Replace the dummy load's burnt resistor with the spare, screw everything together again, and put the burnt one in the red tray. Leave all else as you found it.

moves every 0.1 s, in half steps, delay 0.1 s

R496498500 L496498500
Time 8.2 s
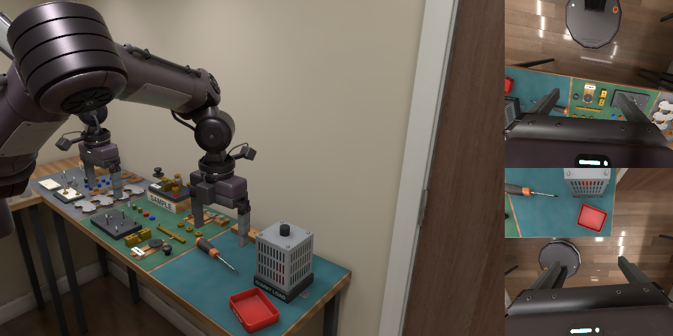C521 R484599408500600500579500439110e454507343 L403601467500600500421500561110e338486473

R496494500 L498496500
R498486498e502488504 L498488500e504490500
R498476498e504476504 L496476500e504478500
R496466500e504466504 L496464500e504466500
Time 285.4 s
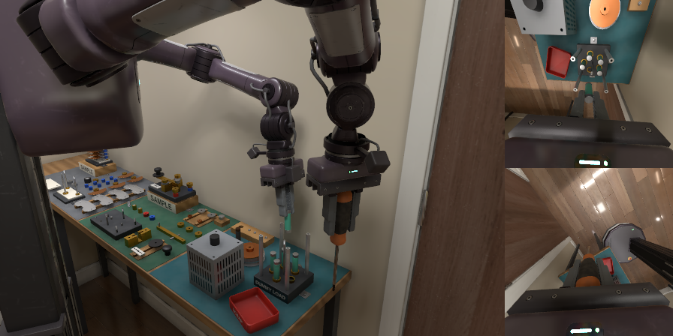C521 R538582382500600500406500466029e512483319 L523611445511598481580503560015e469523510

L500590496500518496500
L496594503
L496586503
L496568503
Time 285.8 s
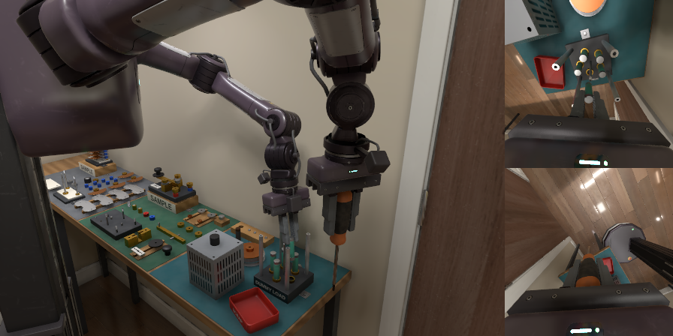C521 R538582382500600500406500466029e512483319 L524631443511597480587501549015e469533505

L496548503
L497526501
hold
L496500503
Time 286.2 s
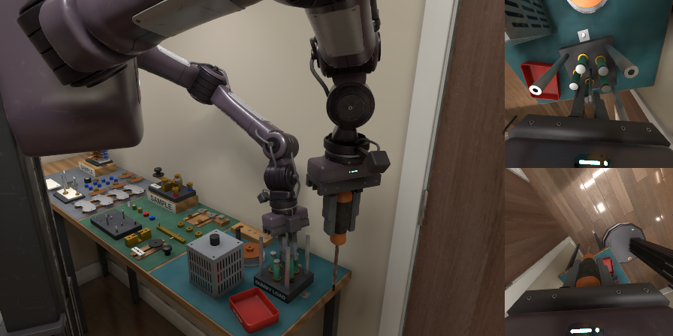C521 R538582382500600500406500466029e512483319 L524640443511597480587500549015e469536502

L496498503
hold
L497500501
L496504503
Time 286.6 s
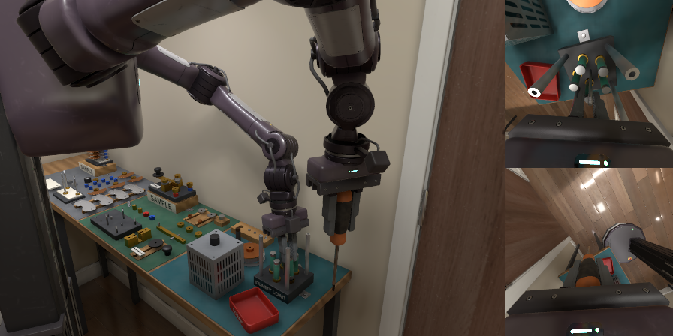C521 R538582382500600500406500466029e512483319 L524640443511597480587500550015e468536502

L496504503
L495502504
L495500504
L495500504
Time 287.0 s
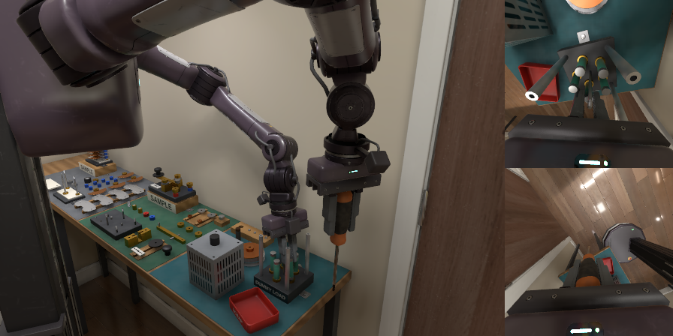C521 R538582382500600500406500466029e512483319 L524641444511597480587500550015e468536502

L495500504
L494500506e502494501
L495502504502500501500e508494493
L496502500505500503500
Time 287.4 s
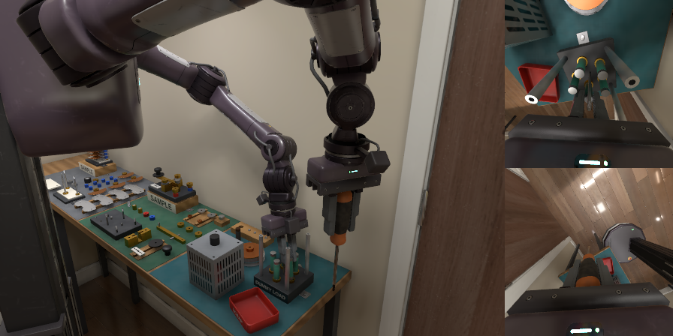C521 R538582382500600500406500466029e512483319 L524642444511597480587500550015e468536503

L497502496510500506500
L501504494514500508500
L501504494512500507500
hold
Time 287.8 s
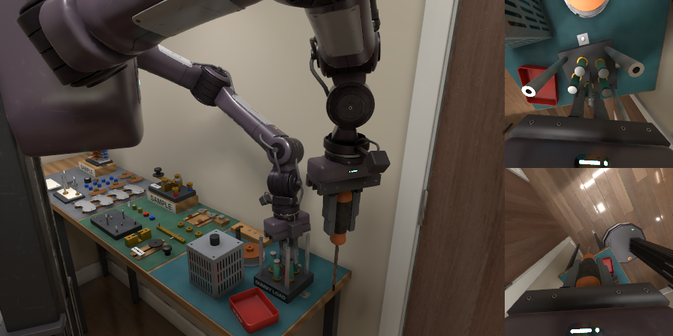C521 R538582382500600500406500466029e512483319 L524643443506599489587500550015e473536495

hold
hold
L498498499502500501500
L499498497505500503512
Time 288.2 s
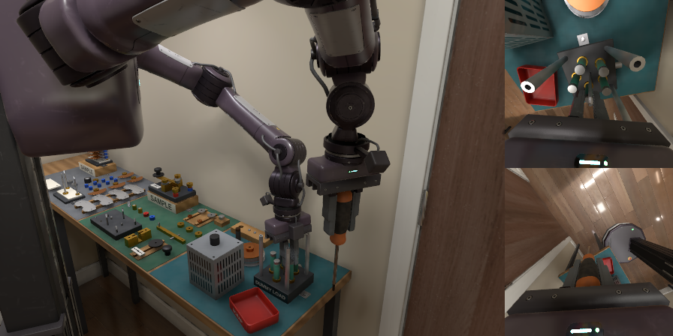C521 R538581382500600500406500466029e512483319 L524643443506599490587500550015e473536494

L499498497505500503500
hold
hold
hold
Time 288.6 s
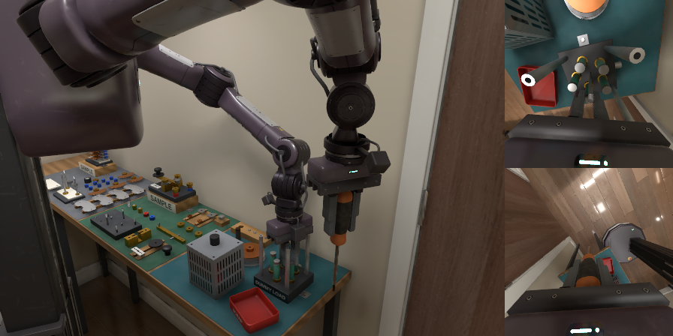C521 R538582382500600500406500466029e512483319 L525643443504600493587500550022e474536492

L496498503
L496494503
L496474503
L496448503
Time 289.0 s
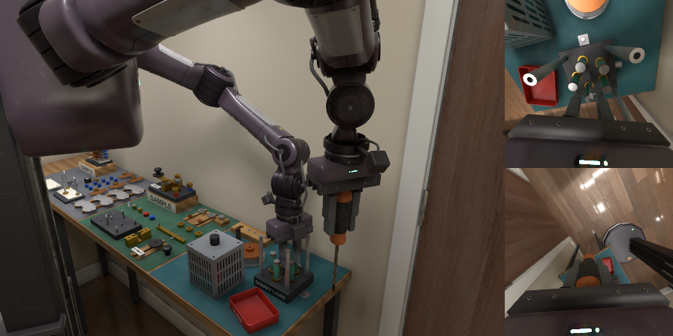C521 R538582382500600500406500466029e512483319 L525640443504600493587500550027e474535493

L497424501
L496412503500500500511
L493420508
L487442516
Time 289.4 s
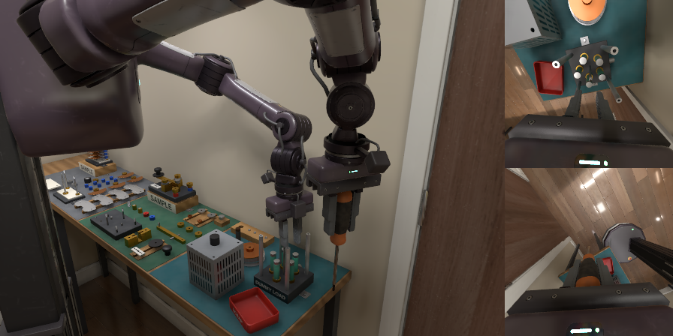C521 R538582382500600500406500466029e512483319 L524623443505600492587500550027e474528500

L470466538502500501500e487476536
L454484562503500502500
L442502575504500505500
L437516581504500505500
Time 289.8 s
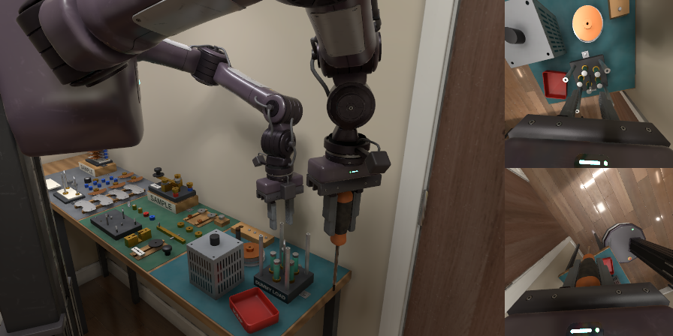C521 R538582382500600500406500466029e512483319 L516619455503600495587500550038e468524511

L437530580505500503500
L442544575505500503500
L450558566503500502500
L456570558503500502500e470516517
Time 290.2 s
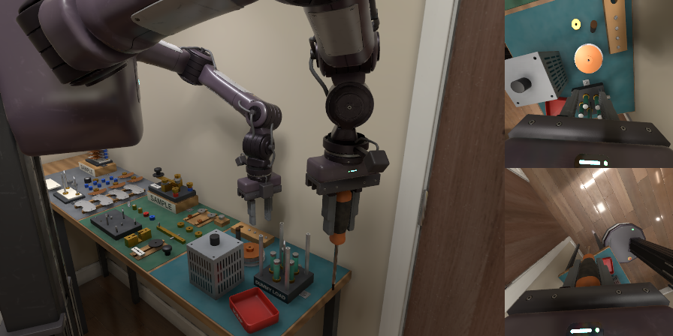C521 R538582382500600500406500466029e512483319 L503629472501600498587500550038e456526521

L467580543e486522501
L477582529502500501500
L487566516
L493544505
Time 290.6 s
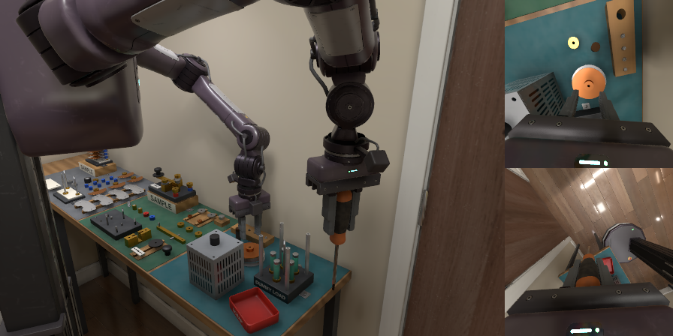C521 R538582382500600500406500466029e512483319 L498646479500600500587500550038e454532520

L496520500
L498504499
hold
hold
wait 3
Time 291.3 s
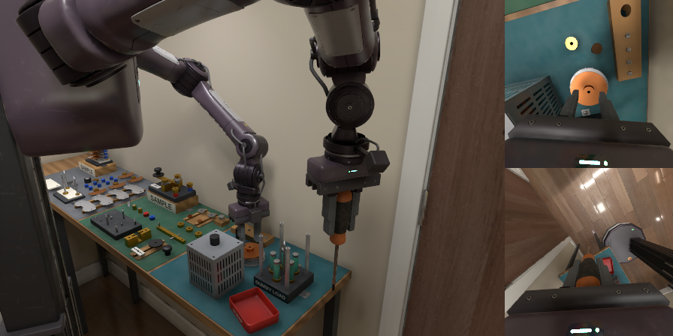C521 R538582382500600500406500466029e512483319 L498649479500600500587500550038e454533519

L498498499
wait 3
L498512499
L497524501
L497524501
L497518501
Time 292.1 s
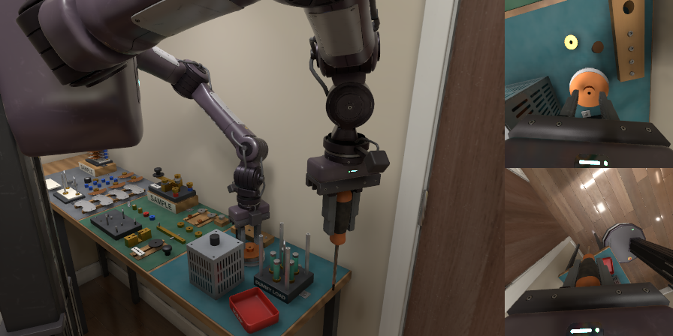C521 R538582382500600500406500466029e512483319 L498652479500600500587500550038e454535518

L497510501
L498502499
hold
L497498501500500500462
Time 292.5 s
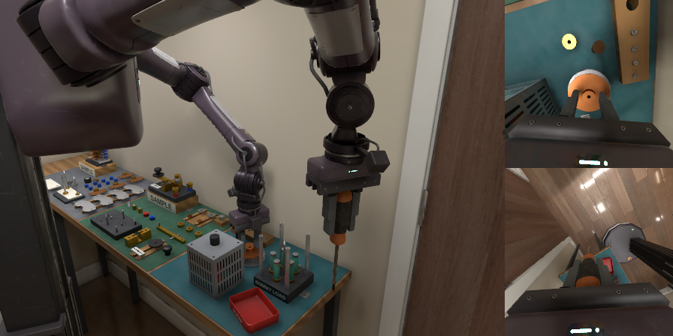C521 R538582382500600500406500466029e512483319 L498654479500600500587500550038e455536517

hold
hold
hold
hold
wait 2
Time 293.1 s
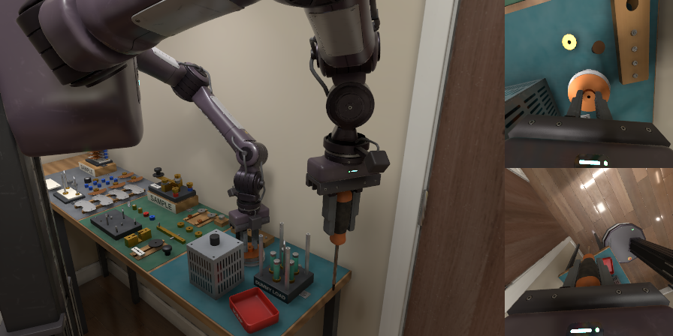C521 R538582382500600500406500466029e512483319 L498654479500600500587500550022e455536517

hold
L498496499
L498474499
L501448498
L503424495
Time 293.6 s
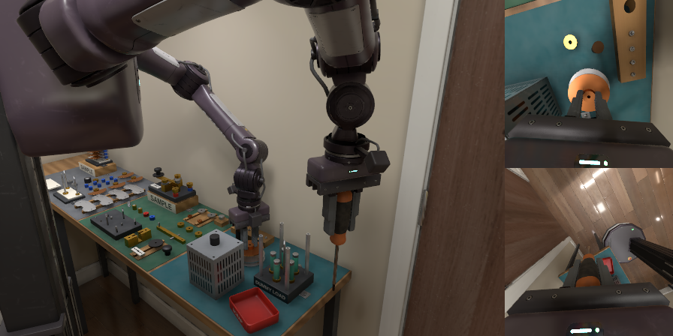C521 R538582382500600500406500466029e512483319 L498649479500600500587500550022e454534519

L507406488e505456519
L515402476e518456508
L525406463
L536420447
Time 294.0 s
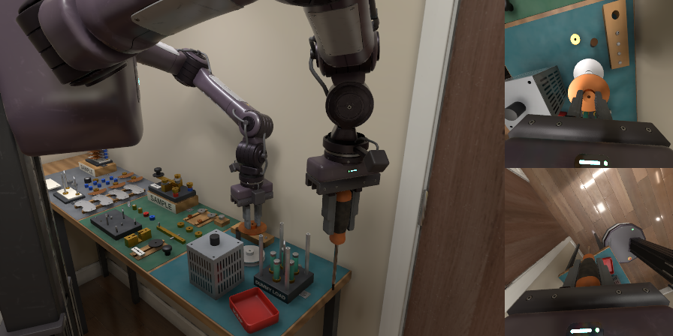C521 R538581382500600500406500466029e512483319 L502628474500600500587500550022e456525522

L548436435
L555460425
L558482420
L554504427
